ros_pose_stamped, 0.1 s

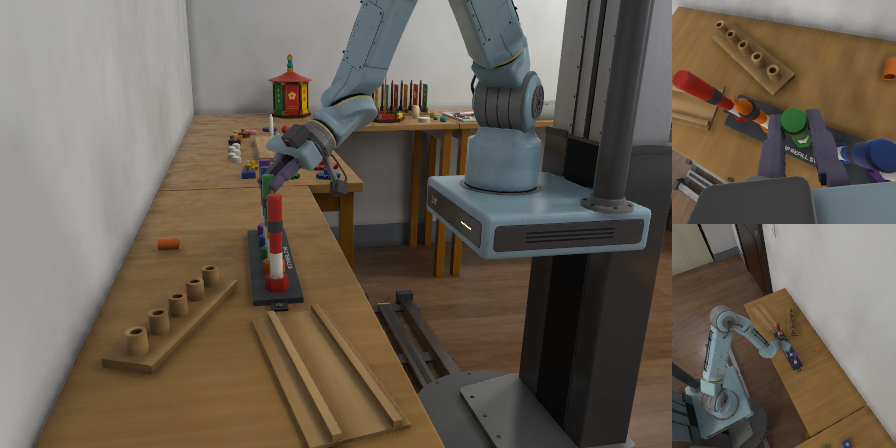R 539 190 142, 71 43 -56, 51 -86 -1, 20. Base. Camera 596 1098 361, -16 -94 -30, -99 17 0
pose: {position: {x: 0.5392, y: 0.1897, z: 0.1421}, orientation: {x: -0.853, y: -0.233, z: -0.449, w: 0.127}}
gripper: {position: 0.0198}
base: {forward: 0.0000, left: 0.0000, turn_left: 0.000}

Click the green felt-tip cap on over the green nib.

pose: {position: {x: 0.5400, y: 0.1896, z: 0.1322}, orientation: {x: -0.858, y: -0.231, z: -0.441, w: 0.128}}
gripper: {position: 0.0000}
